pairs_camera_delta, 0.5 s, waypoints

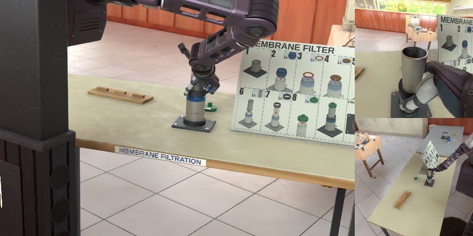R 60 -84 1592, -42 62 67, 76 -17 63, 67, tips 13 -1 105, 20 78 106, 5 79 106, -8 34 54, -18 33 49. Base. Camera 1342, 5 -95 -32

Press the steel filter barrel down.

position x=+2 y=-7 z=-3 rotation rx=+0.0 ry=+0.1 rz=+0.1 grip=-4 thumb thumb_x=+0 thumb_y=+4 thumb_z=+0 index index_x=+0 index_y=-1 index_z=+0 middle middle_x=+0 middle_y=-2 middle_z=+0 ring ring_x=+0 ring_y=+0 ring_z=+1 little little_x=+0 little_y=+0 little_z=+1 | base forward=+0 left=+0 turn_left=+0.0
